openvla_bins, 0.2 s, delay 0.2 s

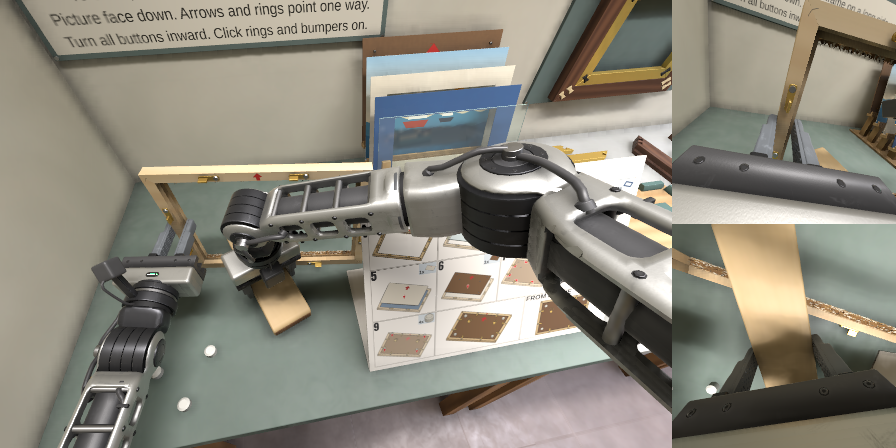R -122 104 562, -6 53 84, 84 -43 33, 72. L -270 7 530, -2 -77 63, 100 -2 1, 21. Base. Head 5 50. Camera 533, 0 -64 -76

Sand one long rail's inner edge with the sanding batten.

130 128 127 127 118 116 142 128 128 128 128 128 128 0 128 128 128 128 128
